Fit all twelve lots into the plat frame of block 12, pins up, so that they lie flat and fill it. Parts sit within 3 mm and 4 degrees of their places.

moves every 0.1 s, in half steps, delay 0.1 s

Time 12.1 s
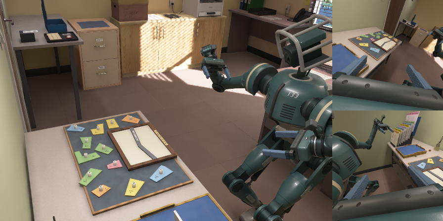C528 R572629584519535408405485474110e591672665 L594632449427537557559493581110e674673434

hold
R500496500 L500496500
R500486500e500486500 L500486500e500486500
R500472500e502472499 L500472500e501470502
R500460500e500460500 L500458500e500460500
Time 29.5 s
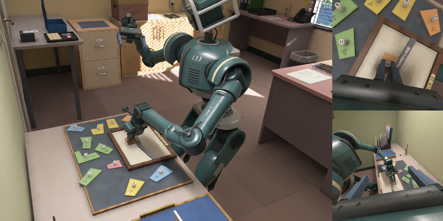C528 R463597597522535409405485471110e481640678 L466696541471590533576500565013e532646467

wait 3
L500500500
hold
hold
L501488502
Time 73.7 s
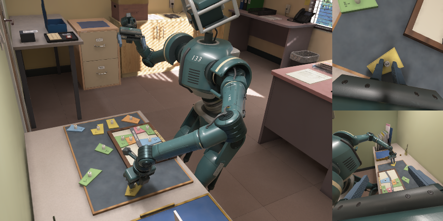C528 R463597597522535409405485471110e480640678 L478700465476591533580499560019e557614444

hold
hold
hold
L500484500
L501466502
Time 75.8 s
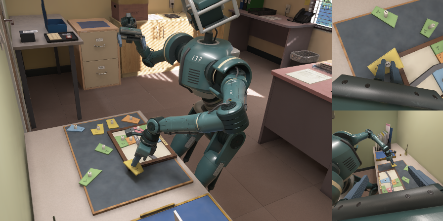C528 R463597597522535409405485471110e480640678 L476687483459591506509498600014e557606443

L498500528501460502500
L498500528501462502500
L497500529500462500500e455508514
L497502529502460499500
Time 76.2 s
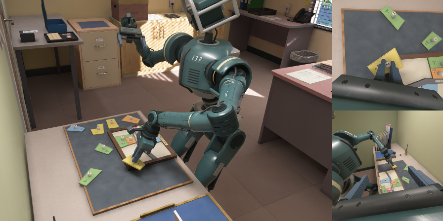C528 R463597597522535409405485471110e480640678 L476687489458591493479498598014e550610445

L496500527500460500500
L498500528501462502500
L498500528501462502500
L497500529500462500500
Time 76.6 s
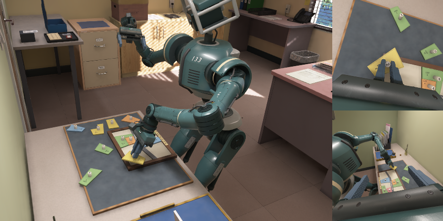C528 R463597597522535409405485471110e480640678 L475687495462590481451497587014e540613449

L497500529500462500500
L497500529501462502500
L498500528501462502500e456512533
L497502526500462500500e457510535
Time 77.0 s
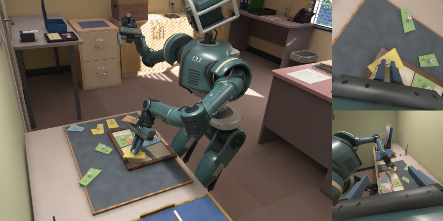C528 R463597597522535409405485471110e480640678 L474687501468590471428497569014e530617455

L496500527500462500500
L497502529501462502500
L498502528501462502500
L498502528500464500500
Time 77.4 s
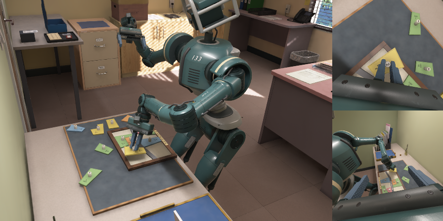C528 R463597597522535409405485471110e481640678 L474687507477590463411496545014e521620463

L497508521500470500500
L497516517500476500500
L498522510500486500500
L500524504
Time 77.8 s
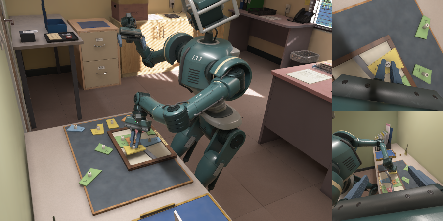C528 R463597597522535409405485471110e481640678 L473690513487590458402496521014e515625471

L501518502
L500510500
L500506500500498500500
L500502500
